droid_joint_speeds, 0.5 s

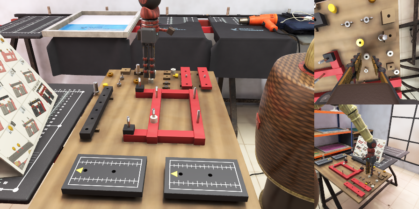R joints 21 30 31 84 0 35 -21, 600 -211 66, 0 0 -100, 0 -100 0, 35. Torso joints 258. Camera 370 729 461, 18 -85 -50, -98 -21 -1

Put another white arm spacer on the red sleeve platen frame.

[0.00, 0.08, 0.02, -0.04, 0.00, -0.06, -0.02, 0.90, 0.000]
